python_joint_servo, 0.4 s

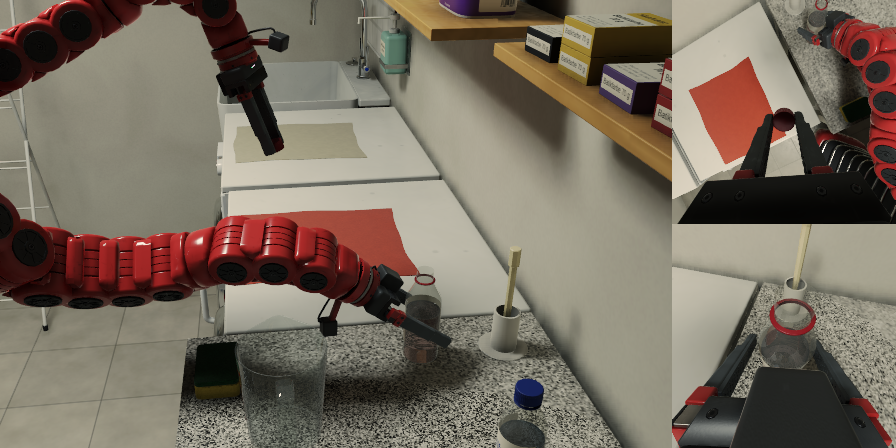R joints 71 9 -23 20 -22 -20 -25, 605 -634 58, 62 -50 -60, -62 -78 1, 80. L joints -58 35 9 4 2 -34 152, 587 -326 296, 17 -30 -94, -92 -39 -4, 30. Torso joints 715. Camera -188 -1060 688, 70 55 -46, 61 -79 0
right.servo_j([1.234, 0.164, -0.409, 0.342, -0.387, -0.355, -0.442])
right.gripper.move(0.080)
left.servo_j([-1.014, 0.613, 0.166, 0.072, 0.040, -0.595, 2.657])
left.gripper.move(0.030)
torso.move(0.715)

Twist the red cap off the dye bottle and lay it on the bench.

right.servo_j([1.222, 0.160, -0.412, 0.354, -0.391, -0.365, -0.457])
left.servo_j([-1.026, 0.606, 0.170, 0.082, 0.046, -0.600, 2.662])
left.gripper.move(0.000)
